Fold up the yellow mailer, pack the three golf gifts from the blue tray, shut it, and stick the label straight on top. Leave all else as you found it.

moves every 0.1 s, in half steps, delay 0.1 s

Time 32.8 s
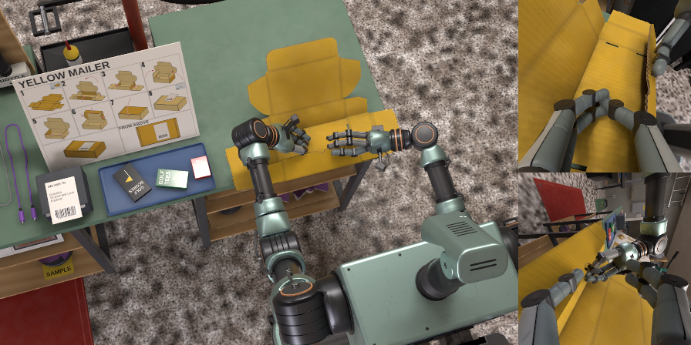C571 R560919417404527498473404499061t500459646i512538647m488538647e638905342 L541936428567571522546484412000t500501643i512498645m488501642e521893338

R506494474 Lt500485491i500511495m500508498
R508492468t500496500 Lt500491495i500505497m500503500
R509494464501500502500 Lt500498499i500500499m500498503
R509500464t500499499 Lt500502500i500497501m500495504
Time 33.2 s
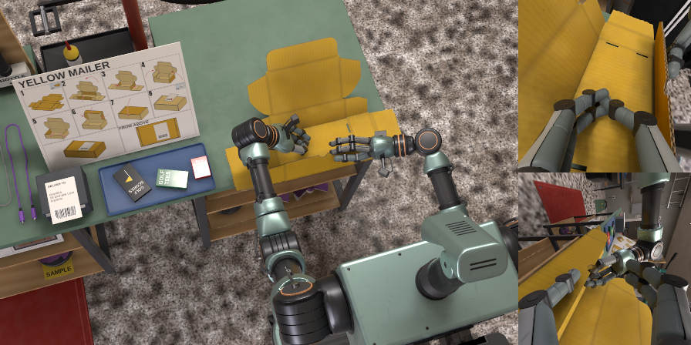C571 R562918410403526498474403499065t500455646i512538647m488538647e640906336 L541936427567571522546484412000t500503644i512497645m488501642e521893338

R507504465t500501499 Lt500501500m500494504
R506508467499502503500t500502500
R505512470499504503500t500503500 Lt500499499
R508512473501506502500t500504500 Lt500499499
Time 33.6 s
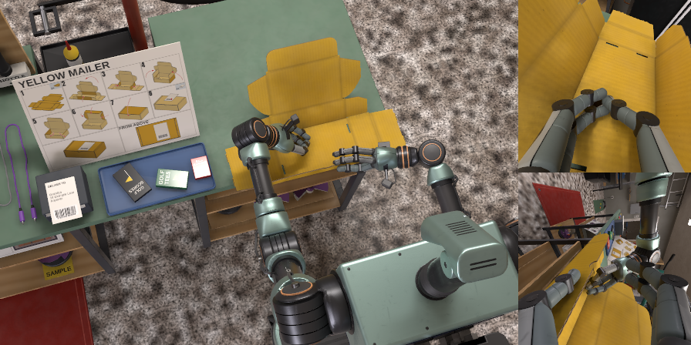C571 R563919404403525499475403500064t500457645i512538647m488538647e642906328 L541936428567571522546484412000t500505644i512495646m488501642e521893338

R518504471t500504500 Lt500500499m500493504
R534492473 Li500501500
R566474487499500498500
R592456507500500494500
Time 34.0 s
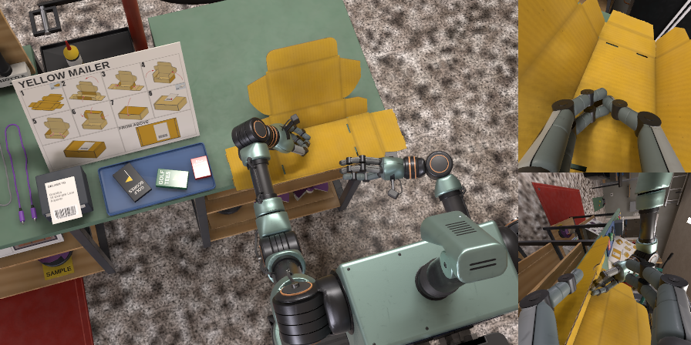C571 R571918399403525501475403500060t500461645i512538647m488538647e652905323 L541936427567571522546484412000t500506644i512496646m488501641e521893338

R583442528500496478500 Lm500493505
R558436545497494462500 Lt500500501m500492505
R532450560490502456500 Lt500501500
R519470570484514457500
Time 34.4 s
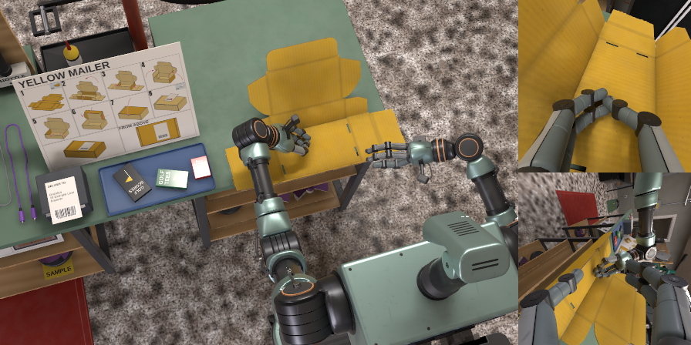C571 R586907407411546499454411502060t500461645i512538647m488538647e668900338 L541936428566572522546484412000t500506644i512496646m488501641e521893338

R507490569476526462500
R499502561469532472500 L498524486
R490510554465536478500 Lm500491505
R483516546463534483500
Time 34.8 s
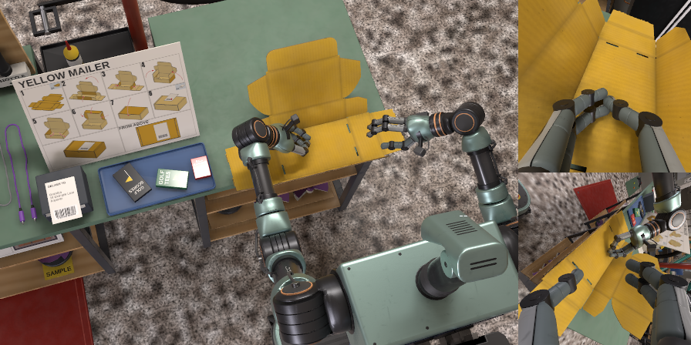C571 R587907421424564504440427531060t500461645i512538647m488538647e658901351 L541936428566571522546484412000t500507644i512496646m488501641e521893337

R472520538462534486500
R466520532460534487500
R460520523459532485500 Lm500491505
R455520517457530485500 Lt500501500
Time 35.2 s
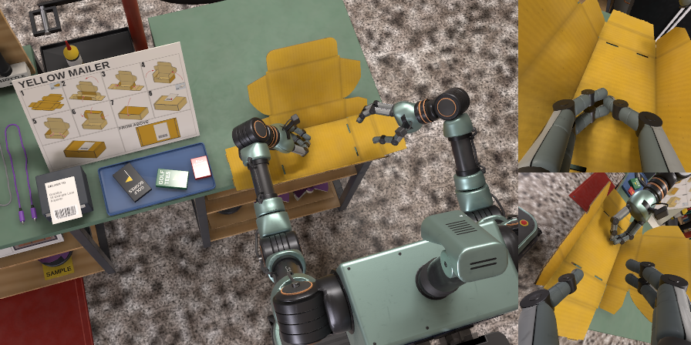C571 R581912428431572501445447564060t500461645i512538647m488538647e643900358 L541936428566571522546484412000t500507644i512496646m488500641e521893337

R447520509457530485500
R443522504459530485500
R434530497460528482500
R428544493460526482500
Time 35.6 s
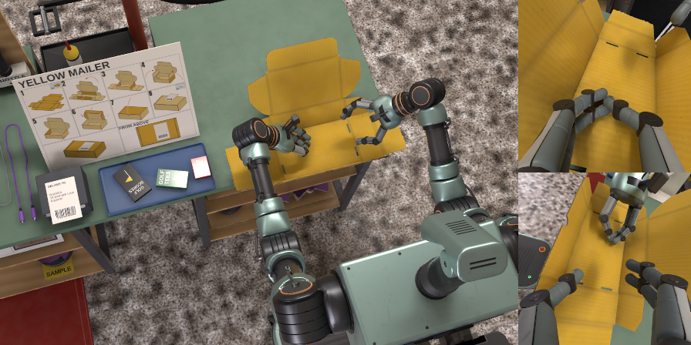C571 R569917429439578491457477587060t500461645i512538647m488538647e626897363 L541936427566571522546484412000t500507643i512496646m488500641e521893337

R437570489475516487500 Lm500491505
R450594489488508492500
R475580491
R492548497 Lt500501500
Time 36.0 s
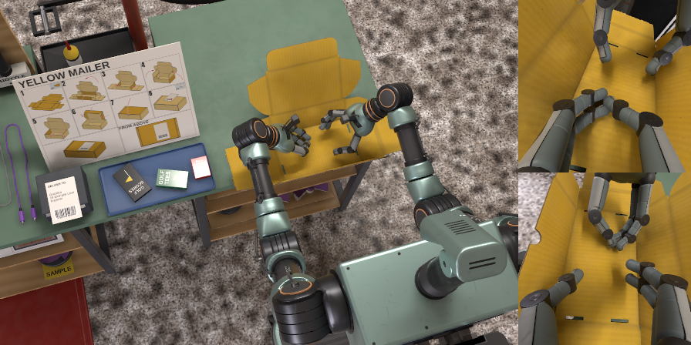C571 R559933427443581485463491593060t500461645i512538647m488538647e617895361 L541936428567571522546484412000t500507643i512496646m488500640e521893337

R500528500
R502520499 Lm500490506
R502520499
Lm500492505
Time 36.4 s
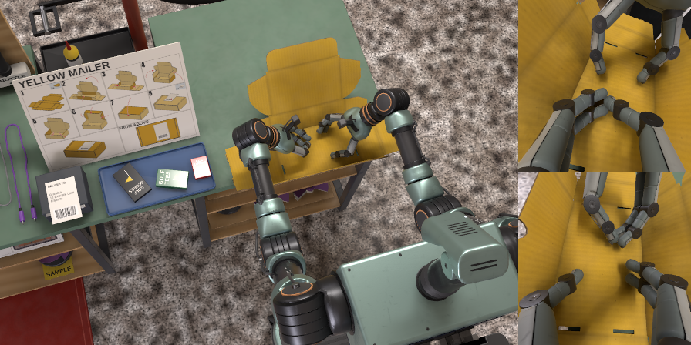C571 R559936427442580485463491593060t500461645i512538647m488538647e618895362 L542936427567571522546484412000t500508643i512496646m488498641e521893337

Rt500500501
Rm500499500
R502520499 L496516491m500494504
L496474491t500509502i500492501m500485506
Rt500501501 L493426494498502501500t500525503i500477501m500475506
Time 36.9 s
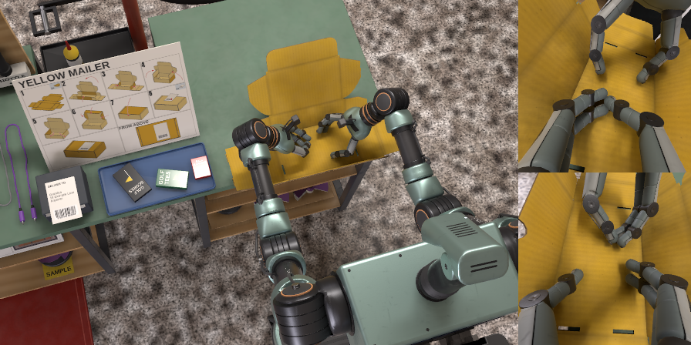C571 R559936428442580485463491592060t500460645i512538647m488538646e618895362 L541935427566572521546484413000t500508643i512496646m488498642e521894337

L484394498505504502500t500530502i500472501m500466503
L475402493509510505500t500525500i500479500
Rt500503502m500500501 L470438495519520509500i500484499m500483499
L468468501530530514500t500505499m500493499
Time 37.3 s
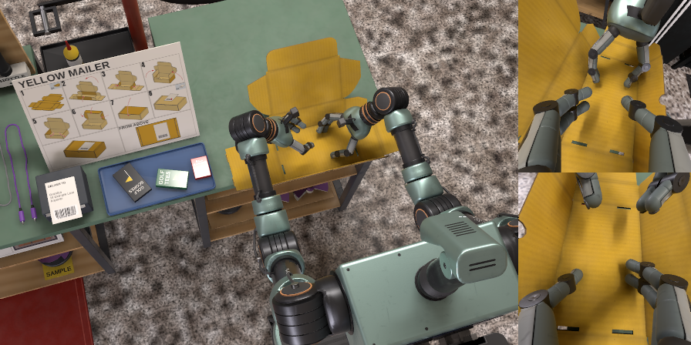C571 R558936428443580484463491592060t500460645i512538647m488537646e618895362 L537917425565573521542489410055t500539646i512470647m488464647e519893338

Rm500500501 L467490503535536516500m500498500
L469494504535538516500t500499500
L470496506534538518500i500499500m500501500
Rt500503500 L471498503534536518500t500499500
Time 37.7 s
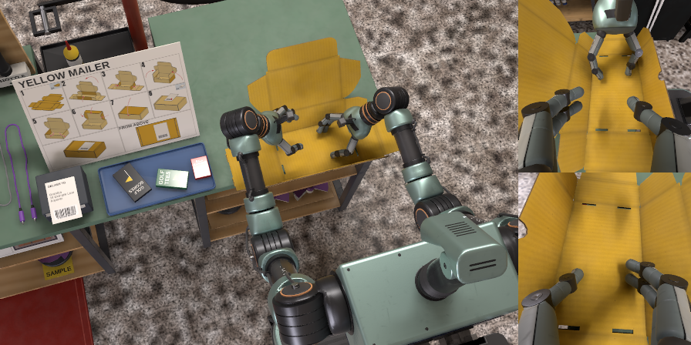C571 R559935428443580484463492592060t500461646i512538647m488537647e618895362 L531914426563575523517516403062t500541645i512463646m488460647e515892339

L473498503534536518500t500499500
L471498503534538518500m500501500
Rt500503500 L472498505534538518500t500499500m500502500
L474498505532536519500t500499500
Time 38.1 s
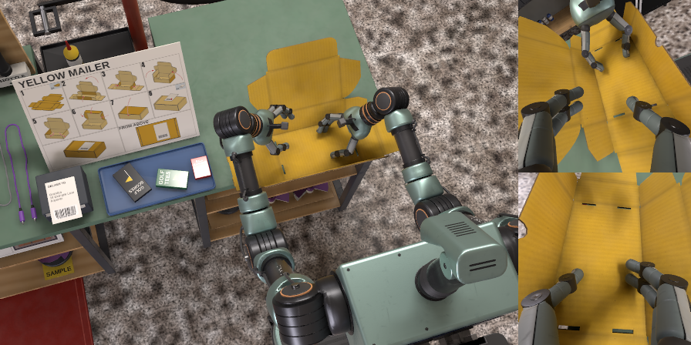C571 R559935428443580484463491592060t500461646i512538647m488538647e618895362 L525914426559577526487540409061t500540645i512463646m488461647e511891339

L474498505532536519500
L472498505532538519500
L474498505530538520500
Rm500501500 L473498503530538520500
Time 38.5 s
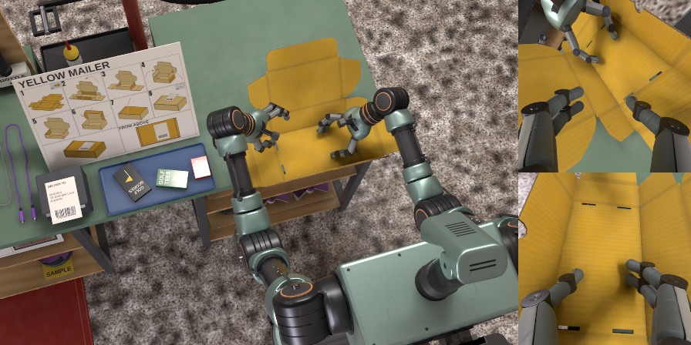C571 R559935428443580485463491592060t500461646i512538647m488538647e618895362 L519913427556578528459555428060t500539645i512463646m488462647e508891338

Rt500504500 L471498503531540522500
L473498503529540523500
L474496505529538523500
L473496503528538521500
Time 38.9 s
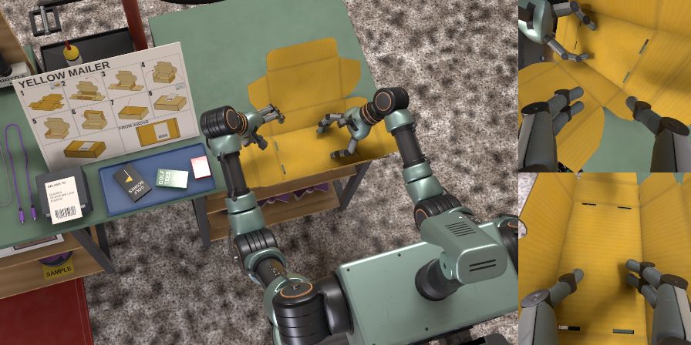C571 R559935428443580484463491592060t500461645i512538647m488538646e618895362 L513913428552580530433560456060t500539645i512463646m488462647e506890338

L471496503529540523500
Rm500499500 L473496503526538521500
L484498502516524513500
hold
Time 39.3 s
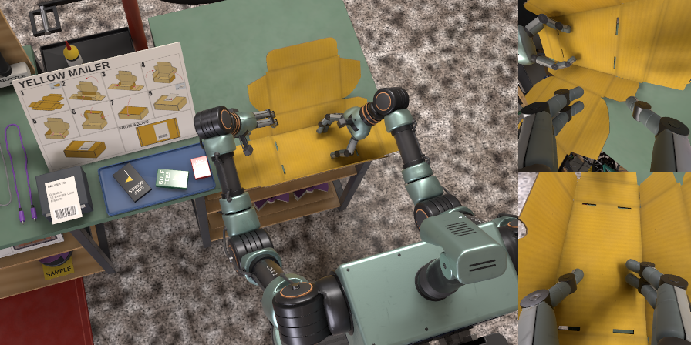C571 R559935427443580484463491592060t500461645i512538647m488538646e618895362 L507912428548581533416554488060t500539645i512463646m488462647e503889338

hold
hold
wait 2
L502502504
L502502506
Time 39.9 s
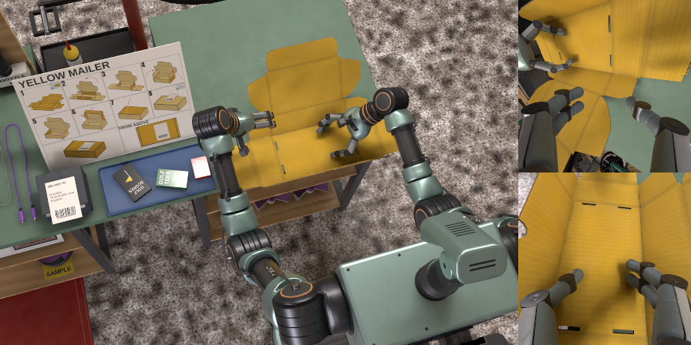C571 R559935428443580484463492592060t500461645i512538647m488538646e618895362 L507912428548581533416553490060t500539645i512463646m488462647e503889338

Rt500504500m500499501
hold
hold
L492540518505500502500
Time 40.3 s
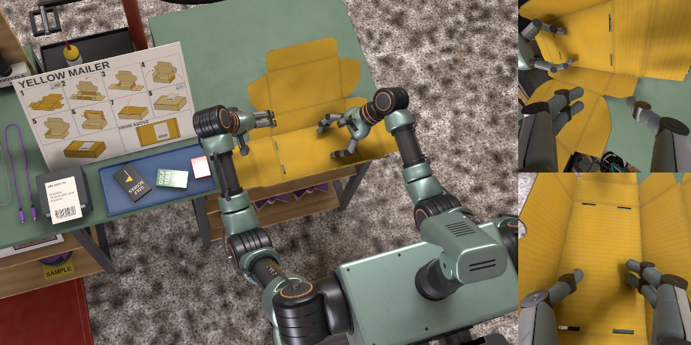C571 R559935428443580485463491592060t500461645i512538647m488538647e618895362 L508912429548581533416553490060t500539645i512463646m488462647e503889338

Rt500505501 L485578537512500504500
L489594535
L499580524505498502500
L520548516
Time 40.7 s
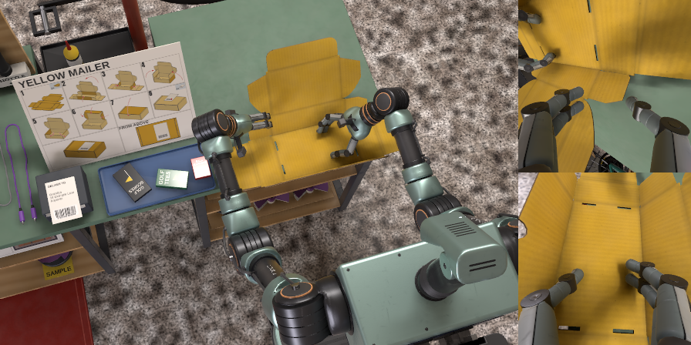C571 R559935428443580485463491592060t500461646i512538647m488538647e618895362 L506929435547580537415553493060t500539645i512463646m488462647e504889339

L536514509
L537492500497500497500
Rt500505500 L530484489494502492500
Rm500499500 L522476480490504487500
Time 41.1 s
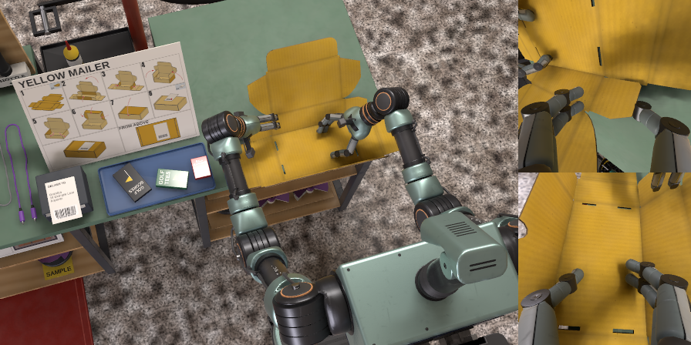C571 R559935428443580484463491592060t500461646i512538647m488538647e618895362 L513929435549580536416554492061t500540645i512463646m488462647e508890339

L519474473486504482500t500498500
L523474473483502481500
L532476478482502484500
L546480485485502489500
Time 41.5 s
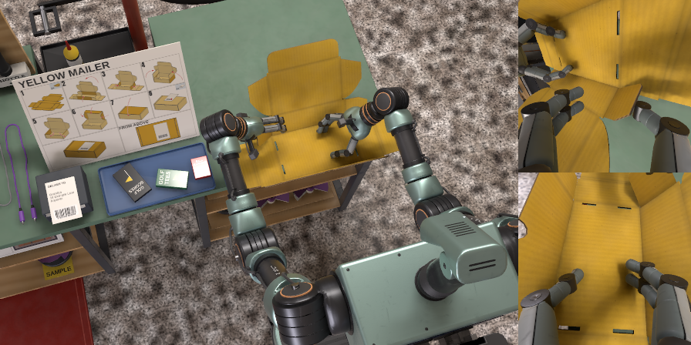C571 R559935428443580484463492592060t500461646i512538647m488538647e618895362 L518924429559577526423563487060t500540645i512463646m488462647e508890339

L554486495490500496500t500498500
L556496505
L555504512497500499500
Rt500505500m500498500 L548512521
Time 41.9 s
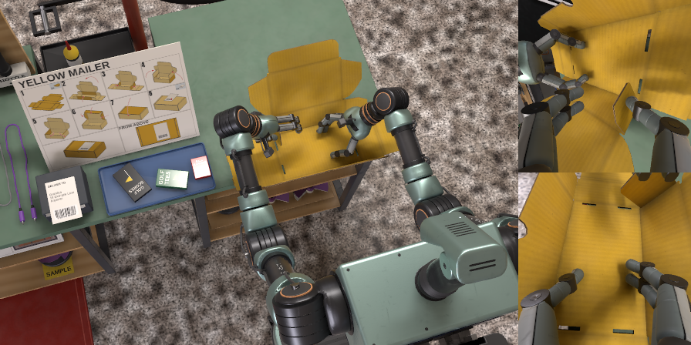C571 R559935427443580484463491592060t500461646i512538647m488538647e618895362 L529922429560577523425564484059t500539645i512463646m488462647e515890341

L537514526
L525516529
L518516527
L511514521
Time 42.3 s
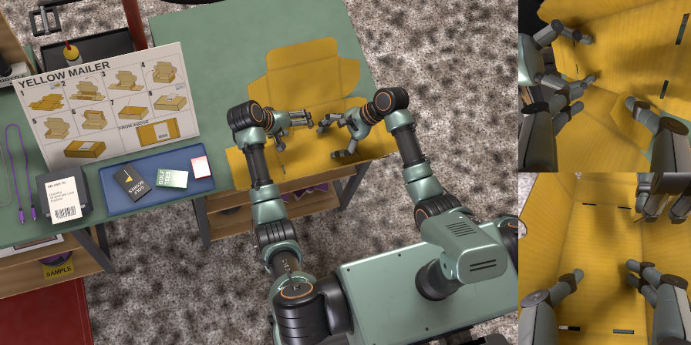C571 R559935427443580484463491592060t500461645i512538647m488538646e618895362 L535925434560576522425564484059t500538645i512463646m488462647e519888345

L504508516t500499501
hold
L500502504
hold
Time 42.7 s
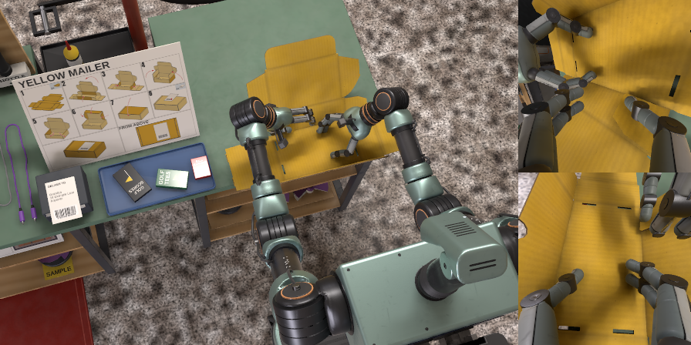C571 R559935427443580484463491592060t500461645i512538647m488538646e618895362 L536926436560576522425564484058t500537646i512463646m488462647e519886346

L499500498t500501500
Rm500497501 L495492487t500501499
L486486476
L473482468
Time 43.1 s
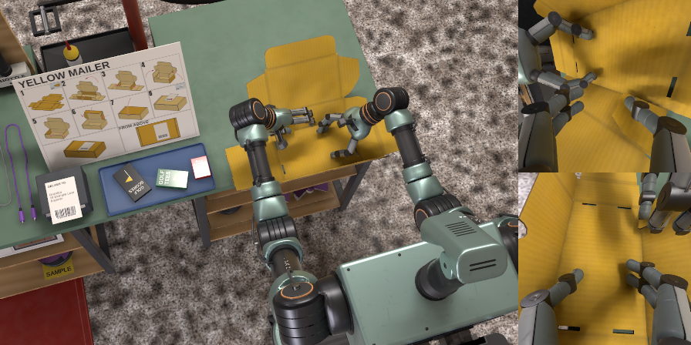C571 R559935428443580485463491592060t500461645i512538647m488538647e618895362 L535925434560577523425564484058t500538646i512463646m488462647e518888344

L463480468t500501500
L455486475
Rt500506500 L448492485
L441504494
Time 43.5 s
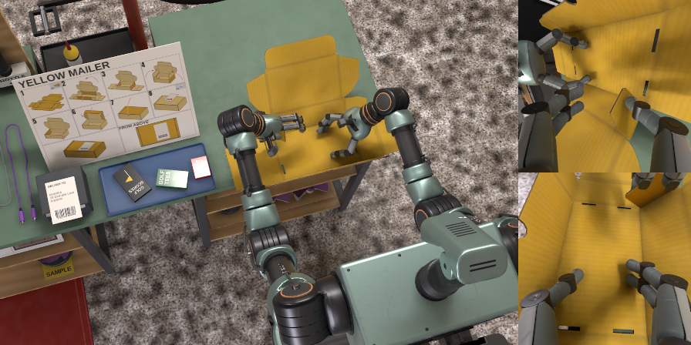C571 R559935428443580485463491593060t500461645i512538647m488538647e618895362 L526922428560577523425564484059t500539645i512463646m488462647e512890340

Rm500497500 L439506495502500499500
L442496466502496499500
L449482426499488498500
L474482402497474497500
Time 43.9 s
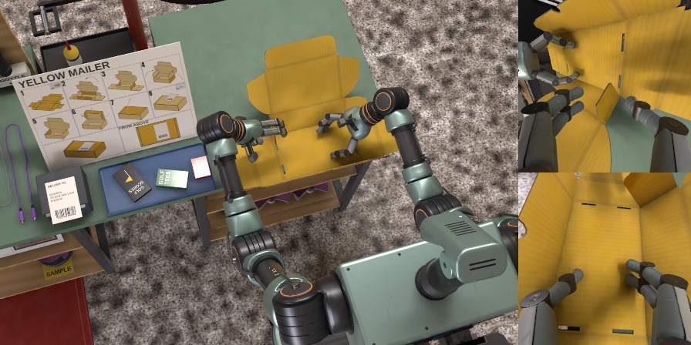C571 R559935428443580485463491592060t500460645i512538647m488537647e618895362 L514921421560576526426565482059t500539645i512463646m488462647e503893332

Rm500498500 L496490393493462494500
L511496387491454493500
L515498392491454493500
L512498430493470494500
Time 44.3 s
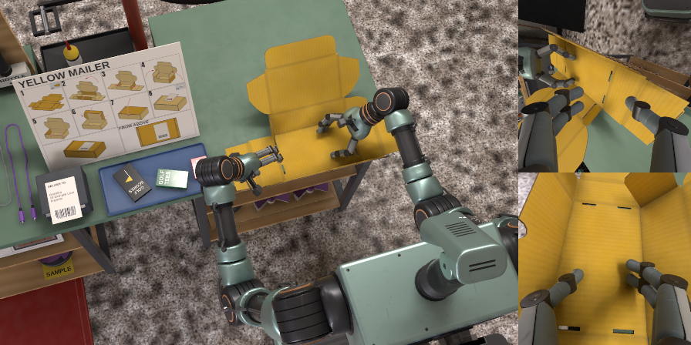C571 R559935427443580485463491592060t500461645i512538647m488538647e618895362 L514919398552576539437565457059t500539645i512463646m488462647e499901303

L505500472
L502500499499498498500
Rm500496500
Rm500496500
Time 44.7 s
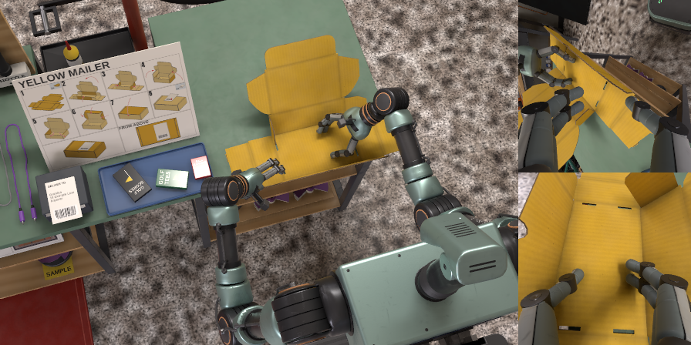C571 R559935427443580484463491592060t500461645i512538647m488538646e618895362 L515919394551576541441566453059t500539645i512463646m488462647e498902297

L501504502
Rt500506501 L504530498
L508558494
L522548500
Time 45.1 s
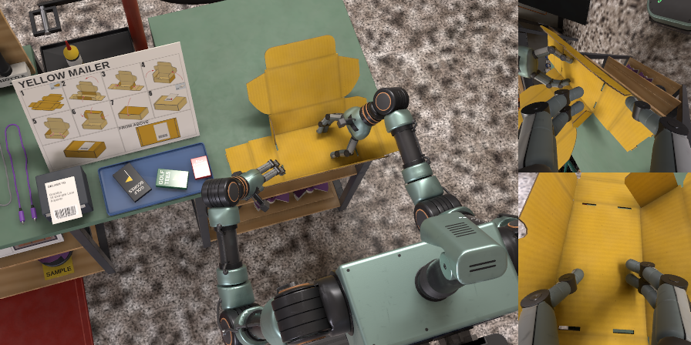C571 R559935427443580484463492592059t500461646i512538647m488538646e618895362 L516925394551575541441566453059t500539645i512463646m488462647e501902296

Rm500496500 L533520512
L532498524500502500500
L522494532500506500500
Rt500505500 L510490539500512500500
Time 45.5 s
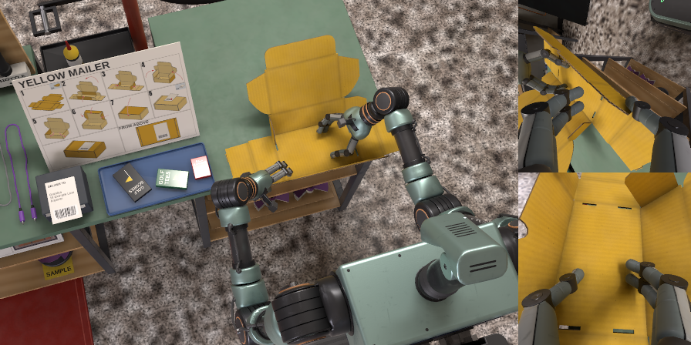C571 R559935427443580484463492592059t500462646i512538647m488538647e618895362 L522927398552575540440566454059t500539646i512463646m488462647e509904301

L503490542500516500500
L507490547500520500500
L516492550500524500500
L529494544501528497500
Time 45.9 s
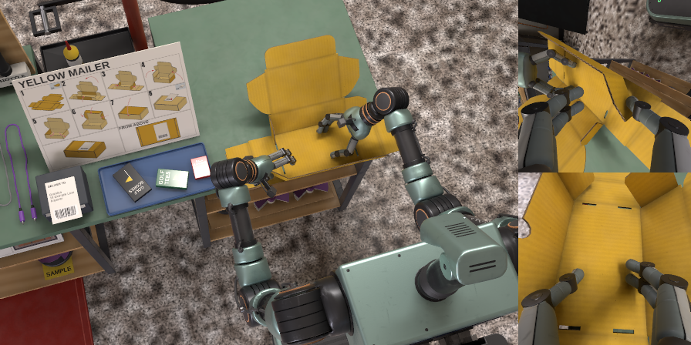C571 R559935427443581484463492593059t500461646i512538647m488538646e618895362 L524925406558575532434566463060t500539646i512463646m488462647e511902315

L540494538504532494500t500499500
Rt500505499 L548498526503532492500
L551502513503530492500
L549506503503518492500
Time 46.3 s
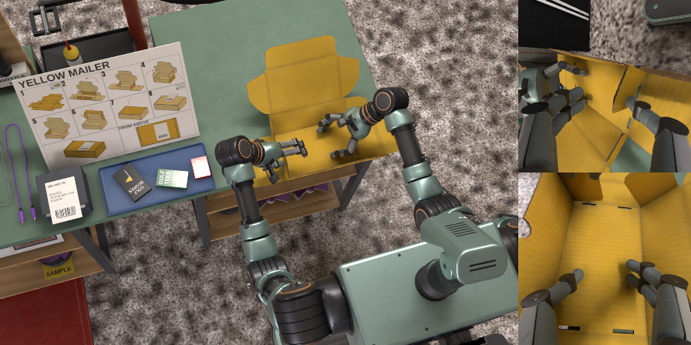C571 R559936428443580485463491593060t500461645i512538647m488537646e618895362 L533924412567571519431570480060t500539646i512463646m488462647e516899326

Rt500506500 L545508494502506495500
Rm500497501 L538510486
L531508485t500499500
L522508486499500498500
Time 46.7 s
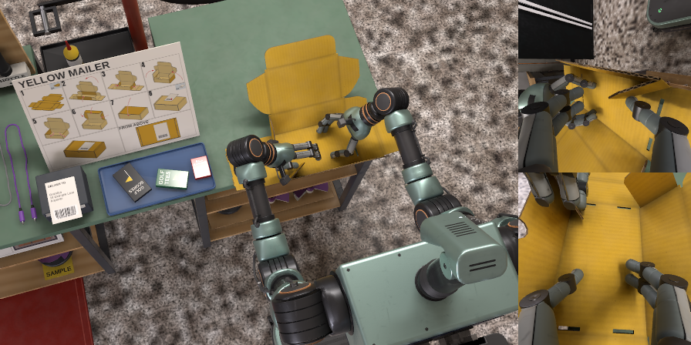C571 R559935428443580485463491593060t500461645i512538647m488537646e618895362 L541926409569570518432572483059t500539646i512463646m488462647e522900324

L513506490t500499500
L504502494
hold
L500500500500500500500
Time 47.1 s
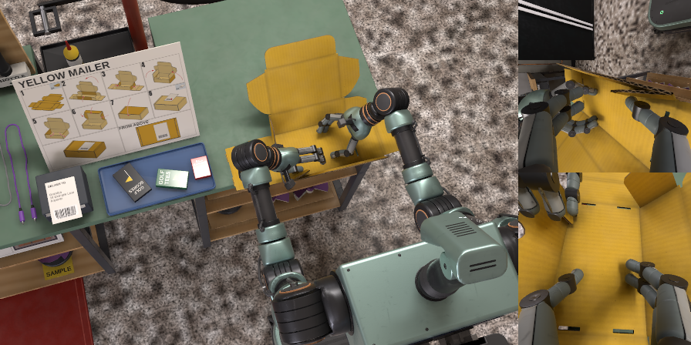C571 R559935428442580485463491593060t500461645i512538647m488537647e618895362 L543926408570569518433572483059t500539646i512463646m488462647e524901323

Rt500507501 L499500503
L489498511
L477494518
Rt500506500m500497500 L461490521499500503500
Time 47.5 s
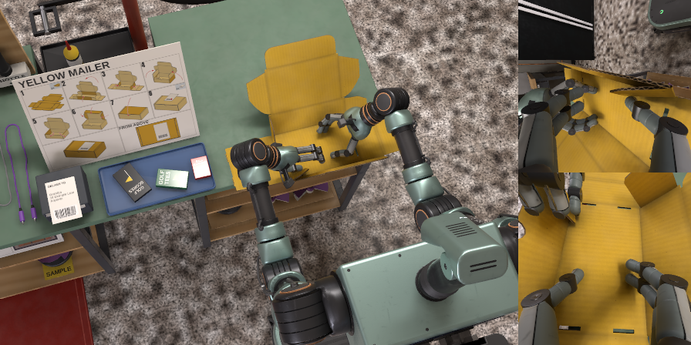C571 R559935427443580485463491593059t500461646i512538647m488538647e618895362 L541926410570569518433572483058t500538646i512463646m488462647e521900324

L450488516498496505500
L447490507499486507500
L448494496499478507500t500501500
L449500482497472508500
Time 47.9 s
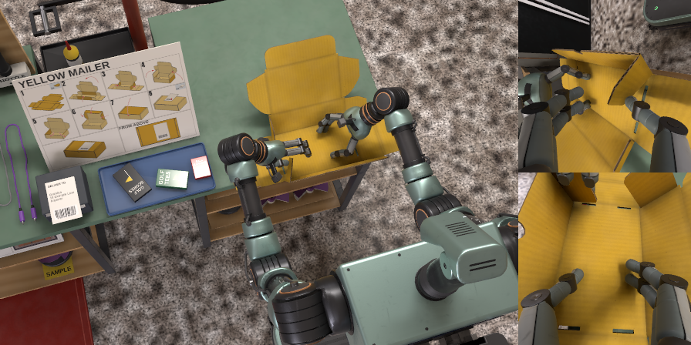C571 R559935428443580485463491593059t500461646i512538647m488537647e618895362 L530924411565573523431569476059t500538646i512463646m488462647e514900324

L449502471496474506500
L433490463499480503500
L418474459504488498500
L417480446510484494500
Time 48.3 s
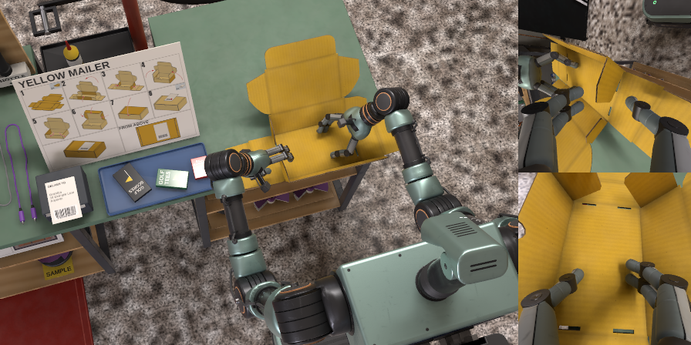C571 R559935428443580485463491593059t500461646i512538647m488538647e618895362 L516922404559574532434567466059t500539646i512463646m488462647e502901312

L425494434517476489500
L447498425517474484500
L466498423516474480500
L483498429510474478500
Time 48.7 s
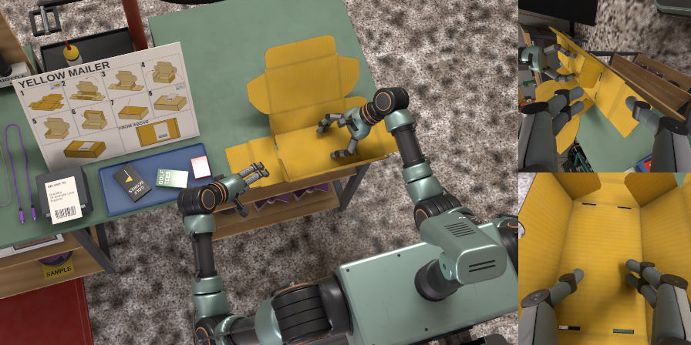C571 R559935427443581485463491593059t500461646i512538647m488538647e618895362 L504920390559564550448577463059t500539646i512462646m488462647e481892283

L492498434506476478500
L497498458505484485500
hold
hold
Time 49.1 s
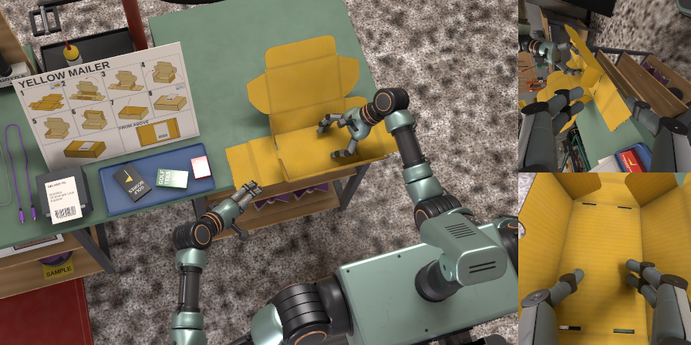C571 R559935427443581485463491593059t500462646i512538647m488538647e618895362 L503919380558556559461583461059t500539646i512462646m488462647e472879267

hold
Rm500497500
Rt500505500
L502510499504498494500
L504528498515494483500
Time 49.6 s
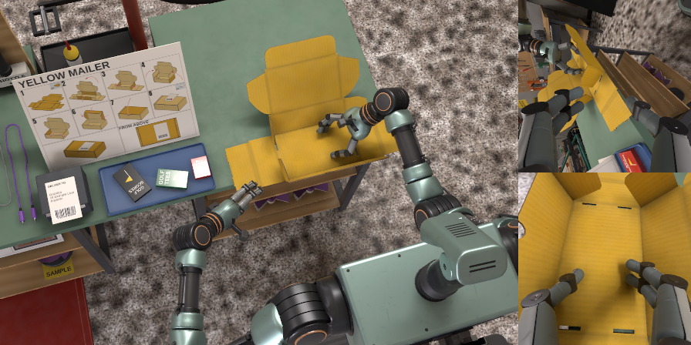C571 R559935427443581485463491593059t500462646i512538647m488538647e618895362 L503920381558555559461583461059t500539646i512462646m488462647e472880267

L500544496524488475500
Rm500497500 L491552495527482476500
L479564491525474481500
L469578487521466487500
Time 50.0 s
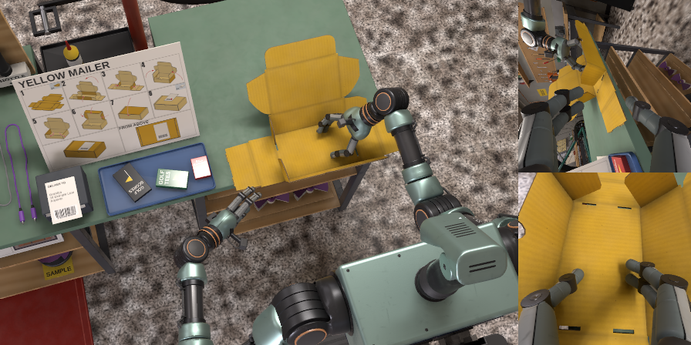C571 R559935427443581485463491593059t500461645i512538647m488538647e618895362 L502928380559534573479594473059t500539646i512462646m488462647e483886262

L464590491515468494500
L469600504508476499500
L484592528504486500500
Rt500504500 L498574562500494500500
